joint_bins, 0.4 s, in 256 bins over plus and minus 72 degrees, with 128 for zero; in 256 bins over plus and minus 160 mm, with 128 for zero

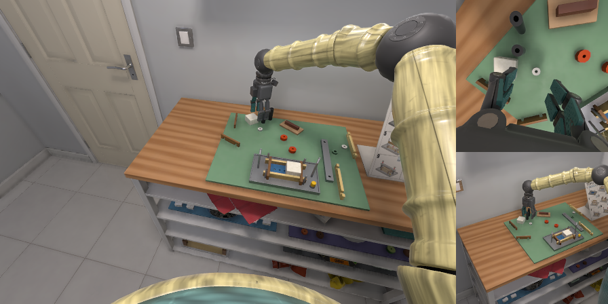R joints 113 14 42 65 -49 -67 -79, 944 -103 108, -1 0 -100, -93 -36 1, 66. Torso joints 649. Base. Camera 132 4 641, 71 3 -70, 5 -100 0

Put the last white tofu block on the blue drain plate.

116 118 132 101 129 120 111 150 129 128 128 128
